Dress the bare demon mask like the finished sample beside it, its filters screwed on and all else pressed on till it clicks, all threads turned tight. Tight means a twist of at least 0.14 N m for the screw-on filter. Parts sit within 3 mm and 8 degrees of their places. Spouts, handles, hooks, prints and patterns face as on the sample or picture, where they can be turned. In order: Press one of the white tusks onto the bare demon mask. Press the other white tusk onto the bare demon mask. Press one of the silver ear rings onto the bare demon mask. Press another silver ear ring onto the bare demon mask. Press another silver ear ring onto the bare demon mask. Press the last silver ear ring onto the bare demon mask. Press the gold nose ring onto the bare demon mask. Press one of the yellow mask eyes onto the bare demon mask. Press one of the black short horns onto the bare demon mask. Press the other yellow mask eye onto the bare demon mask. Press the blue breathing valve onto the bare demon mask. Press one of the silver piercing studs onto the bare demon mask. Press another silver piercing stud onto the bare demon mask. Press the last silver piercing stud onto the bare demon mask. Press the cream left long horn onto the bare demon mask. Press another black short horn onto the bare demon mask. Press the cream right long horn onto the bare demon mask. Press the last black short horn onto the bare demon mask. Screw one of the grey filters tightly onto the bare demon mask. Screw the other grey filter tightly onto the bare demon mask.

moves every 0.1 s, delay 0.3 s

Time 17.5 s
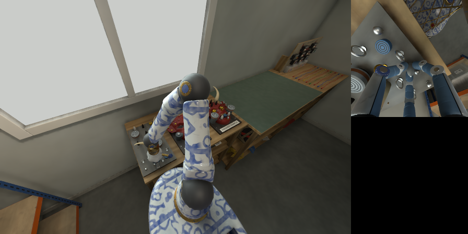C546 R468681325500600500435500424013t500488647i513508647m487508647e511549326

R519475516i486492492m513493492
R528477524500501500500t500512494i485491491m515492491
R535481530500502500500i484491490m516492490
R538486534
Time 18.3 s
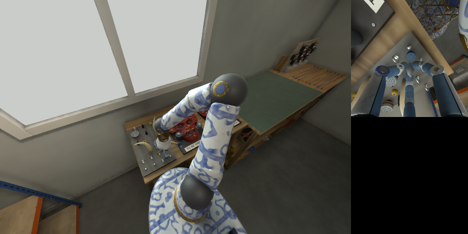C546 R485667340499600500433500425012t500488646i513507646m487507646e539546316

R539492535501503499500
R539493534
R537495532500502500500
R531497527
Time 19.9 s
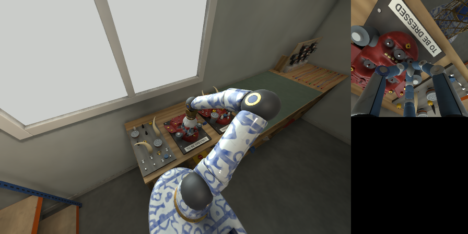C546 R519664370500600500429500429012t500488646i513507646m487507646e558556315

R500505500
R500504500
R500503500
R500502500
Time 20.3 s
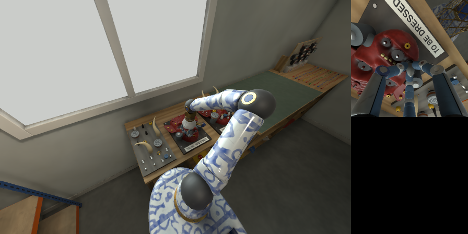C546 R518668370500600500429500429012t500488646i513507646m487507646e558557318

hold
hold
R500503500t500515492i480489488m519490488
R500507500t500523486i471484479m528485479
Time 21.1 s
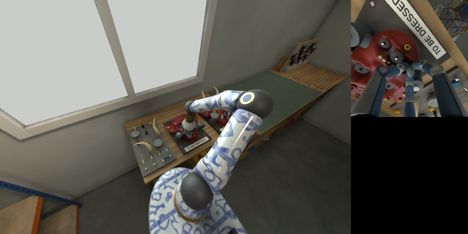C546 R518670371500600501429501429011t500489646i513507646m488507645e558559319

hold
R500511500
R500513500
hold
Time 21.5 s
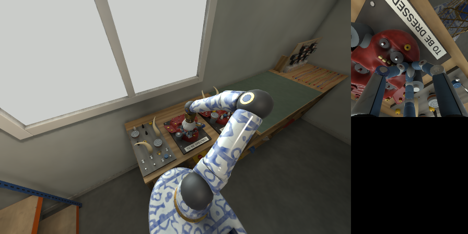C546 R518670371500600501429501429010t500489645i513507645m488507645e558559319

R500512500
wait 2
R500508500
R500504500
R500502500
R500500500t500519489i476487484m523487484
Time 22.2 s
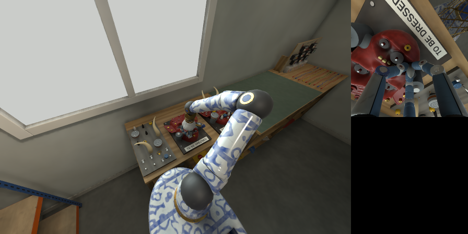C546 R518670371500600501429501429010t500490645i513507645m488507645e558559320

R500499500t500507497i491495496m509495496
Rt500499500i500499500m500500499
Ri501500500m499500500
Rt500499499i501500499m499501499
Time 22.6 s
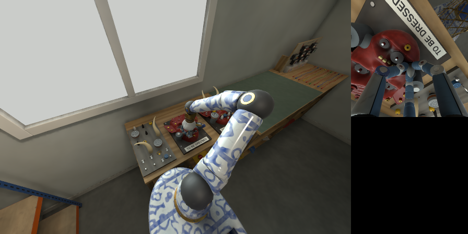C546 R518670370500600500429500429012t500489646i513507646m487507645e558559319

Rt500498499i501501499m499501499
Rt500496499i503502499m498502499
Rm498501500
Rt500497500i502501500
Rt500497501i500500501
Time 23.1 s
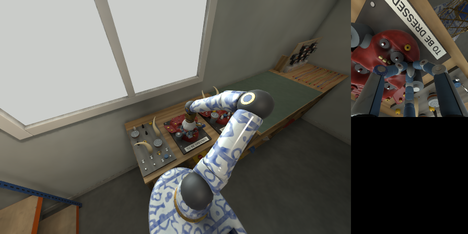C546 R518670370500600500429500429018t500485645i516509645m485509645e558559319

Rm499500501
R500499500
R500496500m499501501
R499488500500501500500
R498478500500503500500t500497500i501501500m498501500
R492466501500506500500i502502500
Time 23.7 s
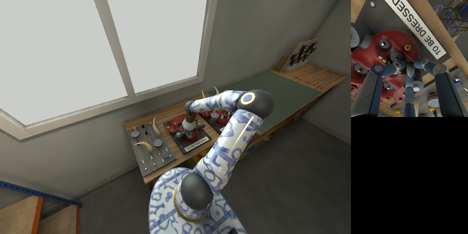C546 R518670370500600500429500429022t500481646i517509646m484509645e558559319

R484458503499509500500e484481488
R470460506499512500500t500499501m499501501
R458468509500513500500m499501501
R451478511500514501500
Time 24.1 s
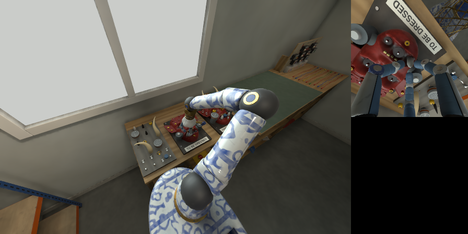C546 R516658371500600501425501434027t500479646i518510646m482510646e555552313

R448486512500515501500
R446493512500516501500
R445498512500517500500
R445501512500517500500
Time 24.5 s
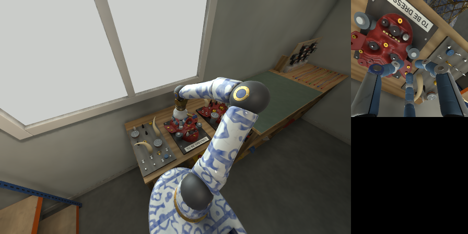C546 R501647374500600500415500448029t500478647i519511646m481511647e546549316

R446503511500517501500e463510523
R446503511501518501500
R446503512501518501500e465517523
R447503512501517501500e468524525
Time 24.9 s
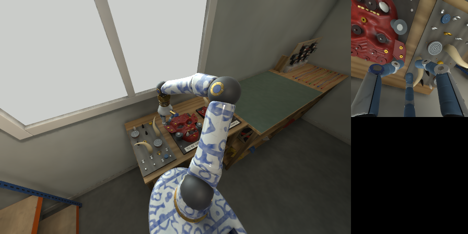C546 R475645379501600499404501473029t500478647i519511646m481511647e528553329

R447505512500517501500e469531527
R446507511501517500500e467535526
R447510512501517500500e461534520
R449515512501516501500e458536516
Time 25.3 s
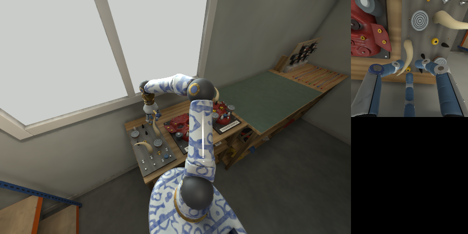C546 R452647384500600500400500499029t500478647i519511646m481511647e513563340

R451520511501515501500e457536510
R460524509501513501500e462533506
R467527506501510501500e473544511
R476529505501509500500e486560515
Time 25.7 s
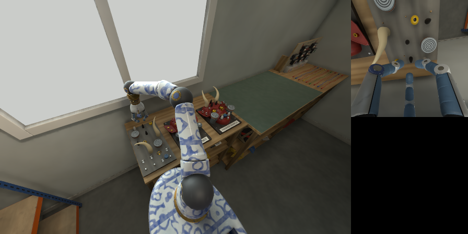C546 R432651389501600499402501520029t500478647i519511646m481511647e500575346

R485533506501509501500e493565515
R493530505501507501500e498546508
R499520502501504501500
R500511500501502501500
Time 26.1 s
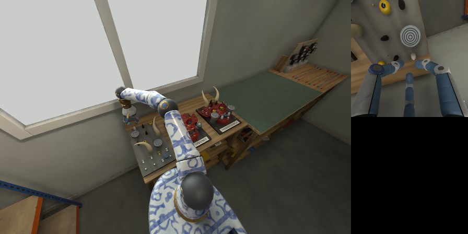C546 R416664391501600499407501537029t500478647i519511646m481511647e486602352

R500505501
hold
hold
hold
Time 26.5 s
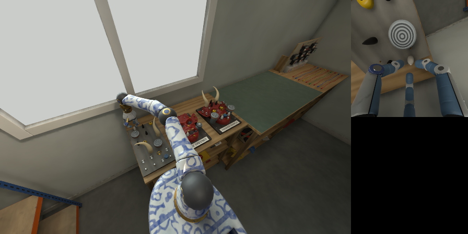C546 R415671392500600500410500543029t500478647i519511646m481511647e487607353

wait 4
R503500501500501500500 B500500501
R508500505 B500501505
R513499509500502500500 B500503511
R516499512500503500500 B500504515
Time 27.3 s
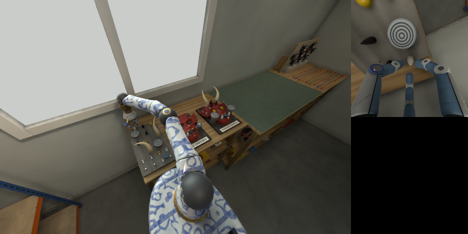C546 R415672392499600500410499543029t500478647i519511646m481511647e487607353

R517500512500503500500 B500504516
R517500512500503500500 B500503515
R513500509 B500502512
R507500505500502500500 B500501507
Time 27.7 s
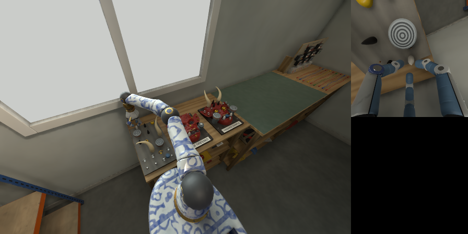C546 R421672396499600500411499546029t500478647i519511646m481511647e491607354

hold
hold
hold
hold
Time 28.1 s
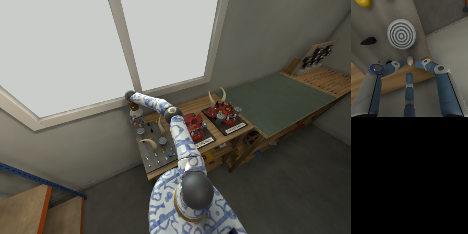C546 R425672399499600500412499548029t500478647i519511646m481511647e494607355

R499507500
R498515501500500499500e494501498
R498519501e493500498
R499517500t500504500i499499501m503498500e496501499
